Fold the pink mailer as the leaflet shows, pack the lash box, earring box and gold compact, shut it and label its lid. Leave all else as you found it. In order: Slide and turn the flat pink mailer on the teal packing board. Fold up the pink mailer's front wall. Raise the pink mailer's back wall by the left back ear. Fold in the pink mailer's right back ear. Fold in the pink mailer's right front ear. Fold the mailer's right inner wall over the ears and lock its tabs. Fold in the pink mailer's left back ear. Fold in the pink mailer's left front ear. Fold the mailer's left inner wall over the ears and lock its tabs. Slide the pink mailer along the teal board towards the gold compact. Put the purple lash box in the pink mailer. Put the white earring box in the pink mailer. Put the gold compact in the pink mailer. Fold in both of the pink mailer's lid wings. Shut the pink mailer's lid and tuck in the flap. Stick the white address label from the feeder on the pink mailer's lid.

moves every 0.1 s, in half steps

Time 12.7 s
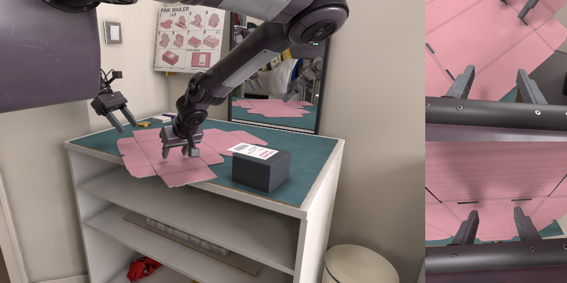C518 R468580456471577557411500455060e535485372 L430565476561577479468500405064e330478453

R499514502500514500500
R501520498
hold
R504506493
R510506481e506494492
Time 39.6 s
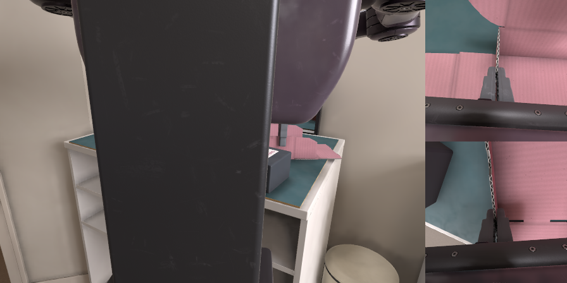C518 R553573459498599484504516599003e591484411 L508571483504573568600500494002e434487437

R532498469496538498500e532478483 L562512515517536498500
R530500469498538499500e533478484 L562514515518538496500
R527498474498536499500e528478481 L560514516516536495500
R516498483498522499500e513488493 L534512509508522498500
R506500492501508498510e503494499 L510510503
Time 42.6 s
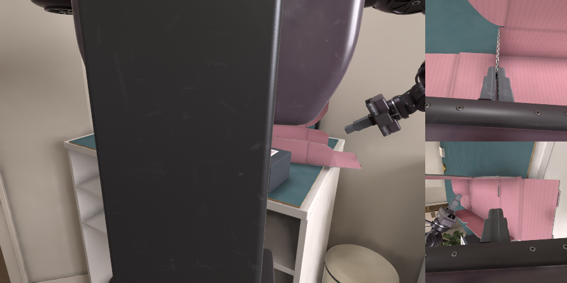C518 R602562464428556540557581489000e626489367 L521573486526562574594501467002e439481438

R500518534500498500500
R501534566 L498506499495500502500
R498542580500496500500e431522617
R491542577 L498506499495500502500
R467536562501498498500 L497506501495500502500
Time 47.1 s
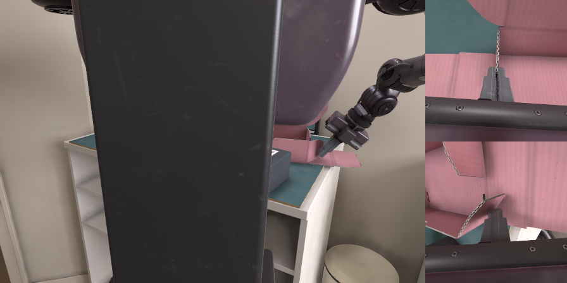C518 R580578454453583531582554480000e627494362 L521573487525564573594501467002e439481438

R468496540482496495500
R461498531478494499500
R454498523477494501500
R447498510477494501500
R444498500479494500500
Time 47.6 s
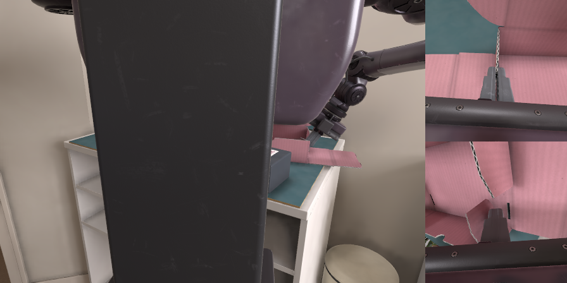C518 R568578461452587510583549474000e617497382 L521573487525563573594501467002e439481438

R447500485487496500500
R454500476494500499500
R472500481498500499500
hold
hold
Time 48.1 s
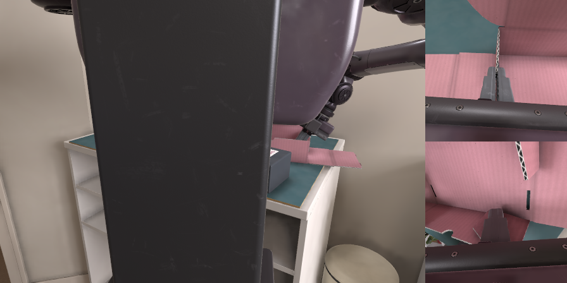C518 R560578458453588506584547473000e615499385 L521573487525563573594501467002e439481438

R502500501
R519498510502500501500
R537496520504502502500
R549498515511504501500e514488487
R553498503519504499500
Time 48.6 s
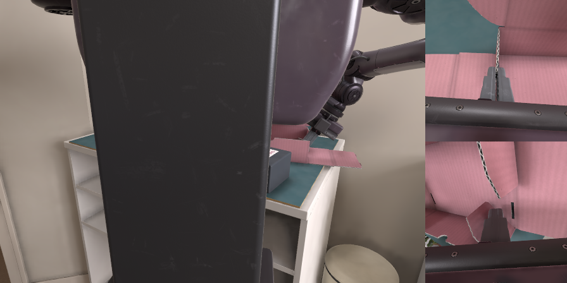C518 R569578461452587512583549474000e617497384 L521573487525563573594501467002e439481438

R553498490524506497500
R553494481522506498500
R563472479516504499500
R577454482510502503511
R592472490509500509500
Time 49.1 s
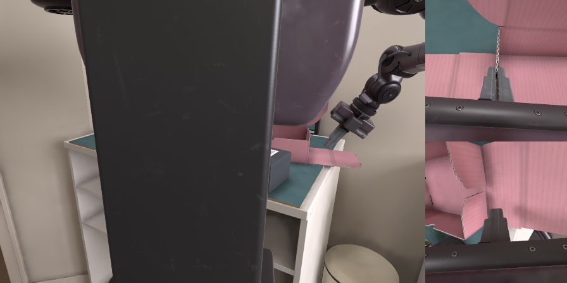C518 R588571456452584527582553479000e626493367 L521573487525563573594501467002e439481438

R599502496511500513520
R603518498515502515500
R600522499517502516530
R600524499515502515500
R593522500513502514500
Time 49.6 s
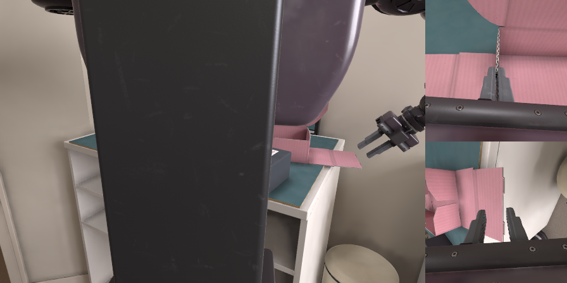C518 R617577456441571538573567486030e626494365 L521573487525563573594501467002e439481438

R556512500510502507500
R516502499504502502500
hold
hold
hold
hold
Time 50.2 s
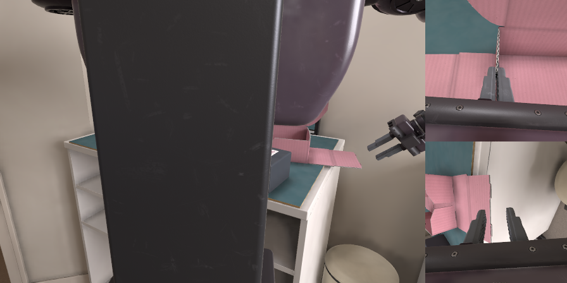C518 R622578456440569541571569488030e624495370 L521573487525563573594501467002e439481438

R494498499
hold
hold
R496498498
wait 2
R499524502500498500500e486506527
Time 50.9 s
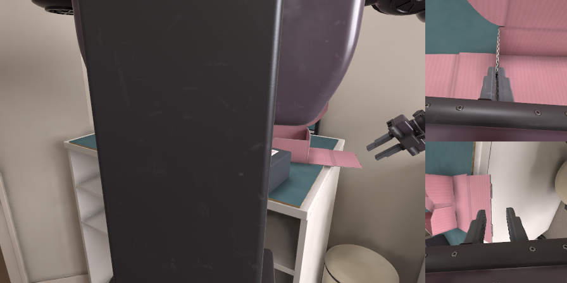C518 R622579456440569541571569488030e624495369 L521573487525563573594501467002e439481438

R499550506
R497558510500498500500
R491556509
R471536512501498498500
R456516511501500498503
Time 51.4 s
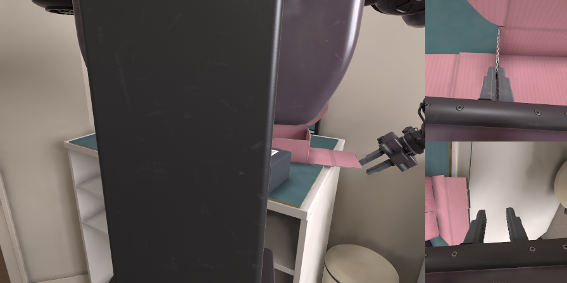C518 R618592460439569539571569489030e617502380 L521573487525563573594501467002e439481438

R465484506
R481458501500500500505
R488448501
R486448501500500500509
R482448504
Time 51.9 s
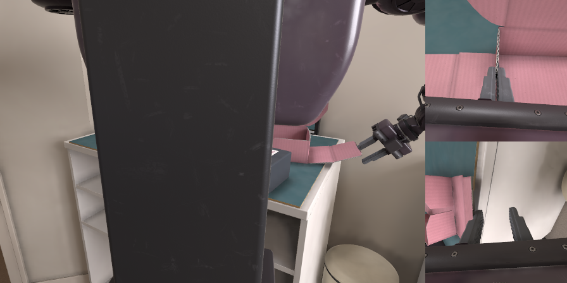C518 R613581461440569540571569489038e622498372 L521573487525563573594501467002e439481438

R478452504498500499505
R475454505
R474454507501500498504
R471456507
R468458508501500498505
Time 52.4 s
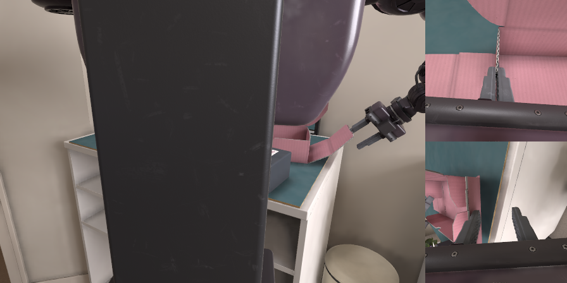C518 R607569463441570540572568488051e626494366 L521573487525563573594501467002e439481438

R464462508504500497500
R461464509505502498505
R460468511504502500500
R458472512504500500505
R455476512504500502500e500496504
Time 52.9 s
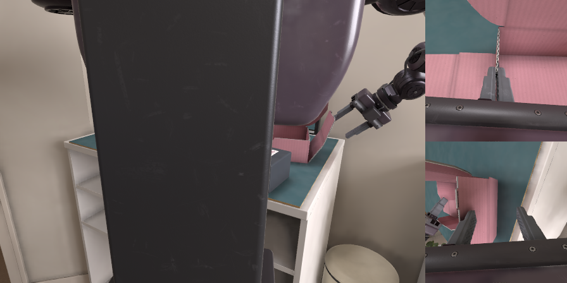C518 R596560466442569543573568490061e627493362 L521573487525563573594501467002e439481438

R451484512503500504504
R451490512504500505500
R451494512504500505503
R451502512503500504500
R448510513500498504500
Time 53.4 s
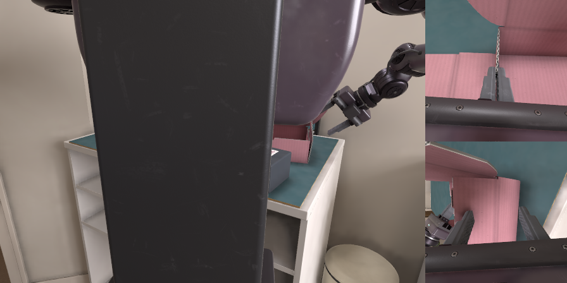C518 R583559470439565545570571492068e626494364 L521573487525563573594501467002e439481438

R451516512500498504500
R455518512500500500500
R464518508500502491500
R469516506499504484496
R478512502500506475500
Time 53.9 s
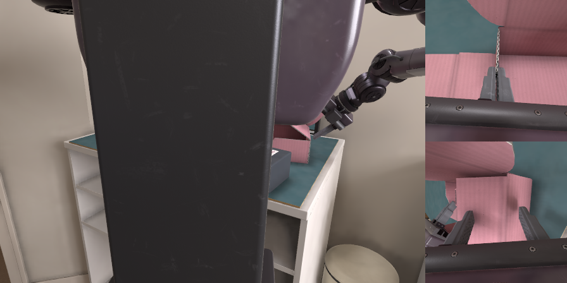C518 R573564473445570546575566490067e624498368 L521573487525563573594501467002e439481438

R487510500499508468494
R491512500498508465500
R494514499498508465500
R496514498500510466500e492496523
R496514498500510466496
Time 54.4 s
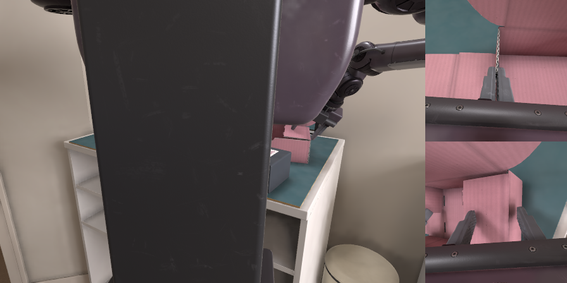C518 R571567473474583549590539483058e623497371 L521573487525563573594501467002e439481438

R496514498498508465500
R496514498497508467496
R495514497499508468500
R497512496499508468500
R499508497500504479500
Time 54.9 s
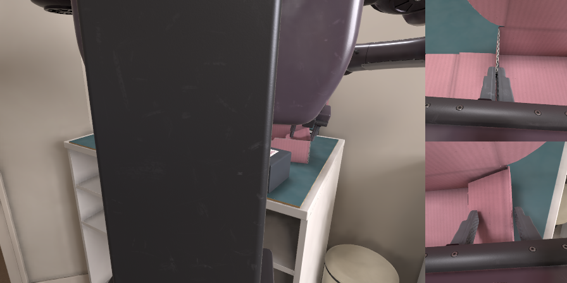C518 R571570472503587550596511476054e618499380 L521573487525563573594501467002e439481438

hold
hold
hold
R501510498494502494495
R502518496492504489491
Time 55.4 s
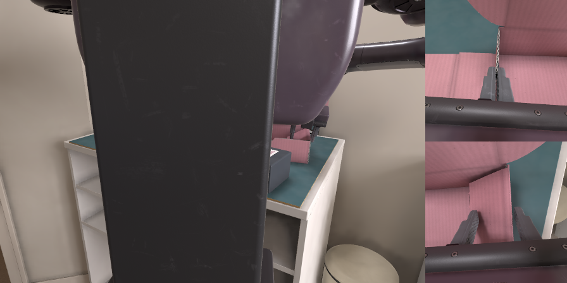C518 R571572472507588547596507474054e616500382 L521573487525563573594501467002e439481438

R501520498490504490500
R501520498489502492486
R504522497488500496500
R501528498485500503492
R504530497484500505500
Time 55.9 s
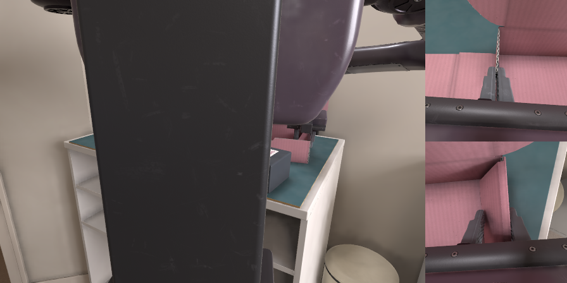C518 R573578472511593536596500472034e612502388 L521573487525563573594501467002e439481438

R499528497486500504489
R504520497492500502500 L497506496
R505514496496500503490
R510514494497500501490
R513514493498500499490
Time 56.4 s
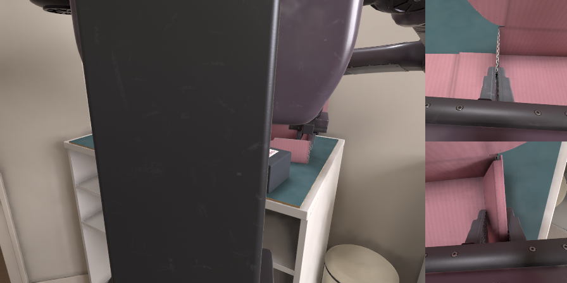C518 R574579471508594533596502472027e611502389 L521573487525563573594501467002e440481438

R512514495497498496490
R510516494497498496490
R509516496497500496490
hold
hold
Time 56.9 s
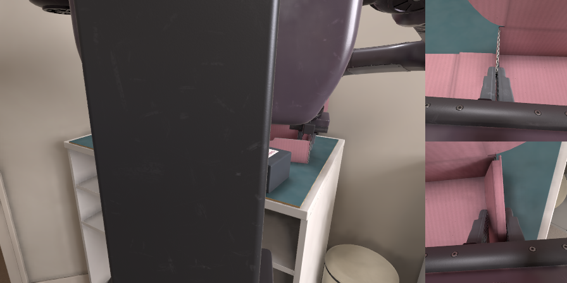C518 R574579471507594533596503473024e612502388 L521573487525563573594501467002e440481438

hold
R507514495506500492500
R506510497517500489510e513500484
R504508497523500487500
R504506497519500490500
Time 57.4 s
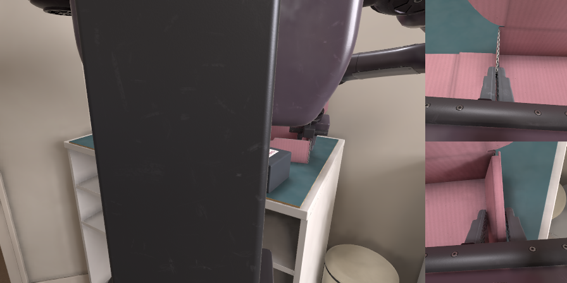C518 R575580471511589545596501473033e615502384 L521573487525563573594501467002e439481438

R501506498503500495500
R497502501486500501500
R496504500479500505492
R496504498479500505485
R501502498485500503500
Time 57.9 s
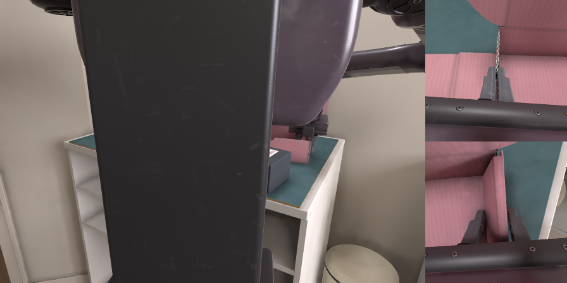C518 R574581471509594533596500473034e611502388 L521573487525563573594501467002e439481438

R504500497495502502478
R509498496
R507500495501500498500
hold
hold
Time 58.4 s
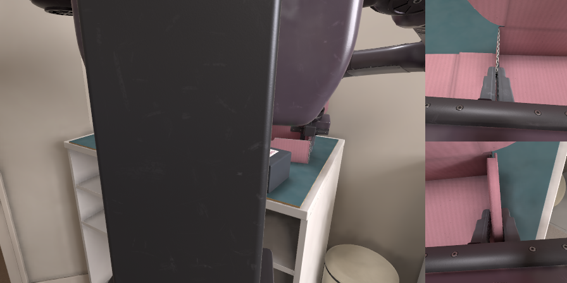C518 R575581471508594532596501473016e612502388 L521573487525564573594501467002e439481438

R501500498499500497492
R501500498499500497492
R496502498500500500495
R496502500500500500495
R496502500500500500495
